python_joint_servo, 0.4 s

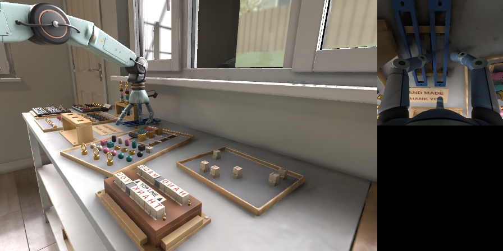R joints -13 63 38 -3 65 134, 664 162 783, 6 1 -100, -50 -86 -4, 99, tips 0 -28 147, 28 16 147, -97 56 127. Torso joints 212. Base. Camera 185 -632 1003, 68 69 -25, 71 -70 2
arm.servo_j([-0.230, 1.108, 0.669, -0.047, 1.135, 2.344])
arm.gripper.move(0.099)
arm.move_thumb(0.000, -0.028, 0.147)
arm.move_index(0.028, 0.016, 0.147)
arm.move_middle(-0.097, 0.056, 0.127)
torso.move(0.212)
base.move(0.000, 0.000, 0.000)

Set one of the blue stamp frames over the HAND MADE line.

arm.gripper.move(0.091)
arm.move_thumb(0.000, -0.025, 0.147)
arm.move_index(0.020, 0.012, 0.147)
arm.move_middle(-0.098, 0.056, 0.126)
